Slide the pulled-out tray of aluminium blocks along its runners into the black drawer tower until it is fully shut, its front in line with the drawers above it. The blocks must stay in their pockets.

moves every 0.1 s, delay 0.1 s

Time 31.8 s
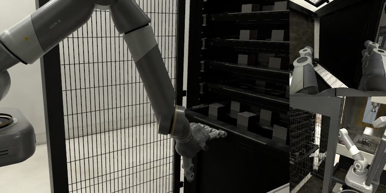C514 R557610490550564558553424538152t500407676i530590678m500590678r470597675e476480450

R539503528497508496500r500503499
R536503526498507496500r500502499
R532503523498506496500r500501500
R528504520498506496500r500500501
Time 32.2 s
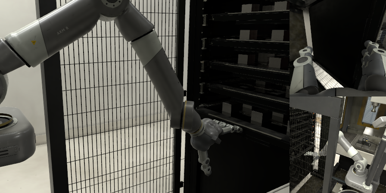C514 R574610502560562550553422533152t500407676i530590678m500590678r470596675e477488461

R524503518498505496500r500499501e497516526
R521503516499504497500r500498501e497515524
R517503513499503498500r500497500e497513519
R514503510499503498500r500497500e497511515
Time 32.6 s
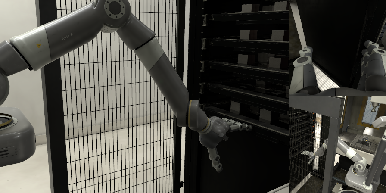C514 R583611508566560545551420531152t500407676i530590678m500590678r470595677e476493469

R511503507499502499500r500497501e497509513
R508502505499501499500r500498501e497507511
R506502504499501499500r500498501
R507502504
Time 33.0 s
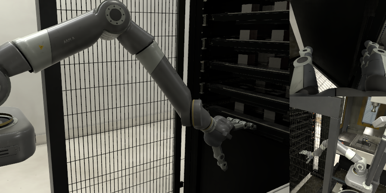C514 R588612511569558542550419530152t500407676i530590678m500590678r470592677e475499476

R507501505
hold
Ri500503499m500503499r500501500
Ri500504498m500504498
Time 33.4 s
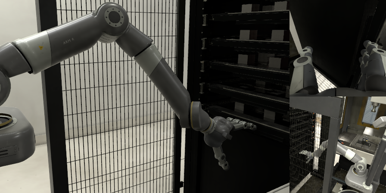C514 R589611511571556543548417529152t500407676i530588679m500587679r470589678e474500478

Ri500505498m500505498r500503499
R499500501i500506498m500506498
R490497495m500506498r500504499
R477492487i500506498m500505498e487476499
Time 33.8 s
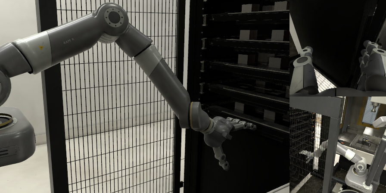C514 R589611511571556542548417529152t500407676i530591678m500591678r470590678e474498478

R464487479i500500499m500500499r500500501e478470505
R459484475i500498501m500498501r500499501e475468505
R458484474r500498500e473471507
R464487477e476477505
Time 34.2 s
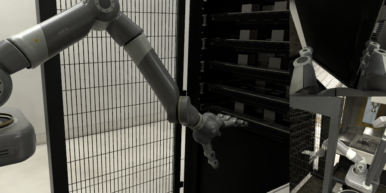C514 R573604502570558542550419530152t500407676i530592678m500592677r470591678e463486481

R473491483i500499500
R484495489
R493499495
hold
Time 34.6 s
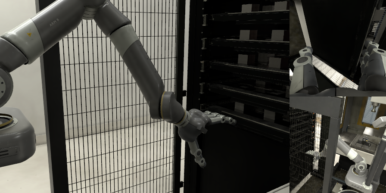C514 R563601496570558542550419530152t500407676i530591678m500591678r470590678e459481481

hold
hold
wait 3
R500502500
hold
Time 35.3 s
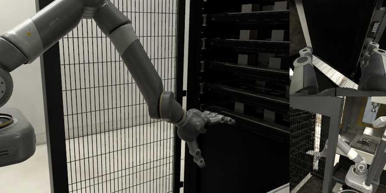C514 R563601496570559542550419530152t500407676i530591678m500591678r470590678e459481481

hold
hold
hold
hold
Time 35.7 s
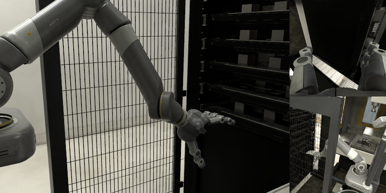C514 R563601496569559542550419530152t500407676i530591678m500591678r470590678e459481481

hold
hold
hold
hold
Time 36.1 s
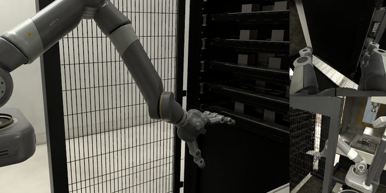C514 R563601496569559542550419530152t500407676i530591678m500591678r470590678e459481481

hold
hold
hold
hold
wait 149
done
